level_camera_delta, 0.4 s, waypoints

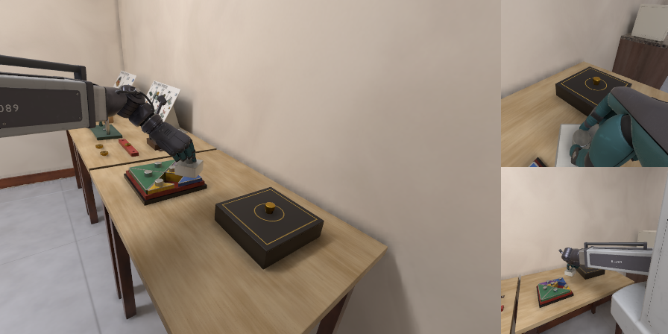R -163 293 704, 27 85 46, 86 1 -52, 4, tips 15 29 121, 15 65 123, 7 33 70, -8 28 64, -17 31 56. Base. Camera 448, 4 40 92, 99 -11 0

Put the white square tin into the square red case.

R426528555500492500496t502516494i503484496m500499501r500500499l500500501 B500500500
